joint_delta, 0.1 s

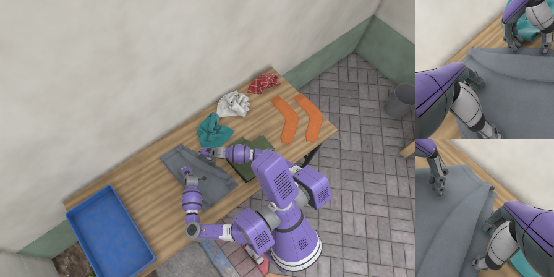R joints 84 2 -69 53 36 -49 38, 641 83 16, 0 10 -100, 95 32 3, 50, tips 15 14 124, 21 79 125, 4 80 125, -12 80 122. L joints 73 48 -59 88 46 -52 29, 594 237 29, 0 0 -100, -98 19 0, 90, tips 15 5 124, 21 -99 125, 4 -99 126, -13 -100 122. Torso joints 425. Base. Camera -62 449 1983, 37 -21 -90, -58 -82 -5

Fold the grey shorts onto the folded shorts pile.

R497500499498495505503501t500500500i500500500m500501500r500501500 L500498500497500502499499t500500500i500500500m500501500r500500500 B500500500
